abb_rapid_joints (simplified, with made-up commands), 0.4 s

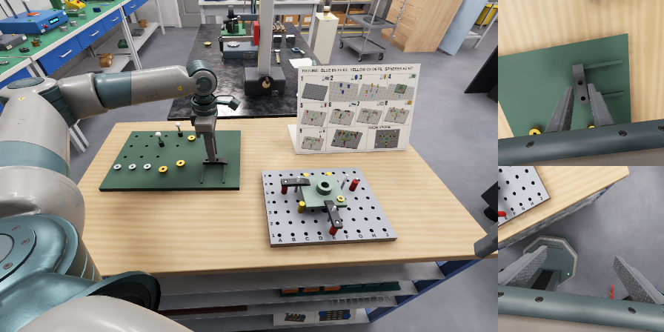R joints 103 55 -84 128 -73 99 -105, 454 -260 223, 0 0 -100, 0 -100 0, 128. L joints 79 68 -81 107 -95 90 160, 545 435 60, 0 0 -100, -86 -51 0, 28. Torso joints 712. Base. Head 31 45. Camera 125 43 569, 61 36 -71, 51 -86 0
T_ROB_R: MoveAbsJ [103.5,55.2,-83.7,128.4,-73.0,98.6,-105.1], v10, fine, tool0;
T_ROB_R: g_MoveTo 128.0;
T_ROB_L: MoveAbsJ [79.0,67.7,-81.3,107.5,-94.6,89.6,159.9], v10, fine, tool0;
T_ROB_L: g_MoveTo 27.5;
Set_torso [711.5];
Set_base [0.0,0.0,0.0];
Set_head [30.9,44.9];

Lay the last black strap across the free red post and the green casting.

T_ROB_L: MoveAbsJ [78.7,67.7,-81.4,107.3,-94.8,89.3,160.7], v10, fine, tool0;
Set_base [0.1,-0.1,0.0];
